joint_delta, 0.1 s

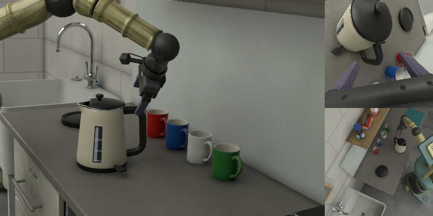R joints -19 57 -21 62 47 94 -34, 589 206 230, -44 47 -77, -30 73 62, 94. Torso joints 794. Camera 980 -1091 561, -23 94 -26, 97 25 6

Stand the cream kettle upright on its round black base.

R478501510555507445482478
